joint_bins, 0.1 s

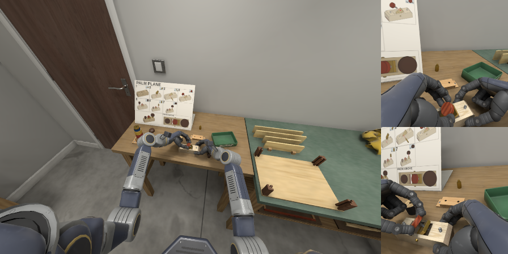R joints -31 19 24 81 27 -51 17, 566 21 22, 7 72 -69, 100 -8 1, 32, tips 16 25 124, 24 72 125, 6 72 125, -10 43 56, -22 41 51. L joints 15 24 -13 80 52 -66 -1, 570 75 58, -4 -71 -71, -99 14 -9, 19, tips 16 -30 124, 24 -64 125, 6 -65 125, -10 -40 61, -21 -39 55. Torso joints 619. Base. Head 6 43. Camera 115 10 625, 73 8 -68, 11 -99 0

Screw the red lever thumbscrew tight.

128 128 128 128 128 128 128 45 128 128 128 128 128 128 128 128 128 128 128 128 128 128 128 130 136 129 110 153 119 79 11 128 128 128 128 128 128 128 128 128 128 128 127 128 127 127 128 128 128 128 128 128
